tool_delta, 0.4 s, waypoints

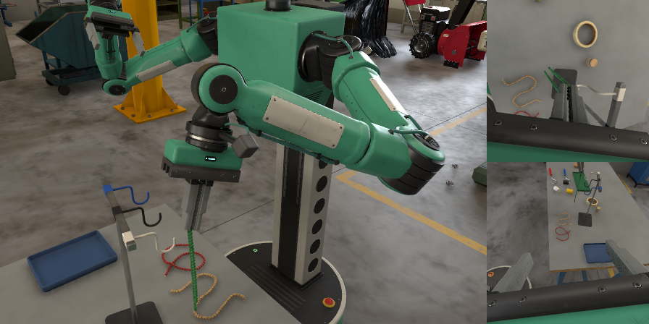R -316 248 1087, 39 53 -76, -76 -28 -59, 110. L -79 387 529, -20 93 -29, -87 -31 -39, 4. Camera 1530, 0 47 88, 100 -1 0

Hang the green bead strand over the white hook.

R500500500 L501525509500501500496
